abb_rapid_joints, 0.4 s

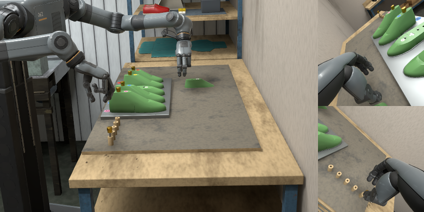R joints -17 78 9 135 65 -57 20, 472 -322 168, 0 0 -100, 94 35 0, 25, tips 16 26 124, 25 68 125, 6 68 124, -13 40 67. L joints 32 59 -25 89 95 -74 -51, 588 293 102, -2 -1 -100, -33 94 0, 57, tips 17 -10 124, 27 -83 125, 6 -83 124, -13 -40 66. Torso joints 716. Base. Camera 1127 -1660 634, -30 90 -32, 95 30 -4
T_ROB_R: MoveAbsJ [-16.7,78.4,8.6,134.6,65.4,-56.6,19.8], vmax, fine, tool0;
T_ROB_R: g_MoveTo 25.4;
T_ROB_R: Set_thumb [16.4,26.2,123.6];
T_ROB_R: Set_index [25.4,68.0,124.8];
T_ROB_R: Set_middle [5.6,68.2,124.1];
T_ROB_R: Set_ring [-13.1,40.0,66.6];
T_ROB_L: MoveAbsJ [32.4,59.2,-25.2,89.5,94.7,-74.2,-50.8], vmax, fine, tool0;
T_ROB_L: g_MoveTo 56.8;
T_ROB_L: Set_thumb [16.7,-9.8,123.9];
T_ROB_L: Set_index [26.9,-83.2,124.8];
T_ROB_L: Set_middle [5.6,-83.1,124.4];
T_ROB_L: Set_ring [-13.1,-40.3,66.5];
Set_torso [716.4];
Set_base [0.0,0.0,0.0];

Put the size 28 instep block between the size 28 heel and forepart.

T_ROB_R: MoveAbsJ [-16.8,78.3,8.8,134.6,65.4,-56.6,19.7], vmax, fine, tool0;
T_ROB_R: g_MoveTo 25.5;
T_ROB_R: Set_thumb [16.4,25.5,123.5];
T_ROB_R: Set_index [25.8,68.3,124.8];
T_ROB_R: Set_middle [5.6,68.8,124.0];
T_ROB_R: Set_ring [-13.2,40.0,66.0];
T_ROB_L: MoveAbsJ [43.6,52.2,-27.0,62.0,94.1,-78.5,-65.7], vmax, fine, tool0;
T_ROB_L: Set_thumb [16.6,-10.1,123.9];
T_ROB_L: Set_index [26.6,-82.7,124.8];
T_ROB_L: Set_middle [5.6,-83.3,124.5];
T_ROB_L: Set_ring [-13.2,-40.3,66.7];
